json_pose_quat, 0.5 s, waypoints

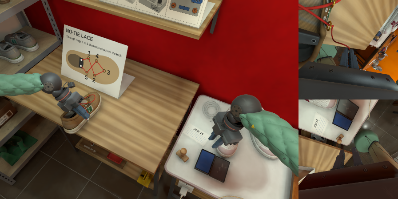R 569 -431 196, -11 24 -96, -90 -44 0, 24. L 599 130 129, -10 -59 -80, 6 -80 59, 5. Base. Camera 152 -287 928, 60 16 -79, 24 -97 -1
{"right": {"position": [0.569, -0.431, 0.196], "rotation": [0.072, -0.842, 0.523, 0.112], "gripper": 0.024}, "left": {"position": [0.599, 0.130, 0.129], "rotation": [0.313, 0.948, 0.010, -0.057], "gripper": 0.005}, "base": [0.000, 0.000, 0.000]}

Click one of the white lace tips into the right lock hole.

{"right": {"position": [0.570, -0.432, 0.195], "rotation": [0.070, -0.841, 0.524, 0.112]}, "left": {"position": [0.606, 0.163, 0.144], "rotation": [0.320, 0.882, -0.341, 0.047], "gripper": 0.000}, "base": [0.000, 0.000, 0.001]}
